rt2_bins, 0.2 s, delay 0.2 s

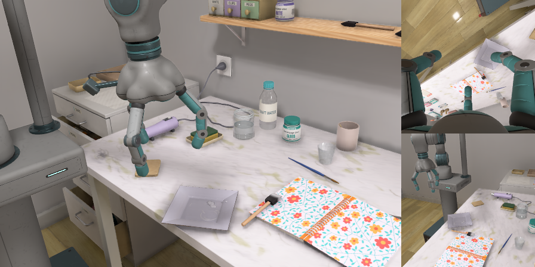R 486 246 272, 3 5 -100, -48 88 4, 122, tips 0 -77 179, 59 34 179, -59 34 179. Camera 1063 -112 620, -71 56 -43, 64 77 -5

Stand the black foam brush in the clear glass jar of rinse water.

0 133 147 115 130 124 156 131 128 133 128 123 125 128 133 125 128
